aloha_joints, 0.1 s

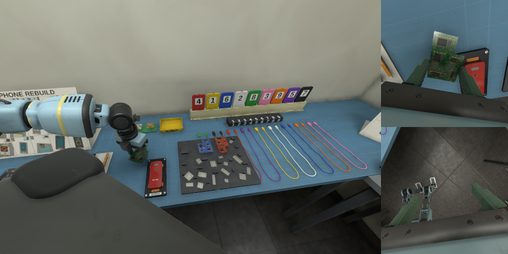R joints 21 117 14 124 120 -86 36, 335 -385 1141, 0 0 -100, 0 -100 0, 110. L joints 115 82 -114 122 80 -73 52, 360 409 888, 1 0 -100, 20 -98 0, 63. Torso joints 458. Base. Head 29 43. Camera 154 39 1380, 64 35 -68, 48 -88 0
[2.002, 1.439, -1.992, 2.128, 1.388, -1.271, 0.913, 0.57, 0.370, 2.044, 0.240, 2.171, 2.100, -1.505, 0.634, 1.00, 0.458, 0.000, 0.000, 0.000, 0.499, 0.751]

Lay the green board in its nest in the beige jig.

[2.002, 1.441, -1.993, 2.129, 1.388, -1.270, 0.911, 0.54, 0.372, 2.045, 0.240, 2.174, 2.101, -1.505, 0.637, 1.00, 0.458, -0.011, 0.025, 0.019, 0.499, 0.751]
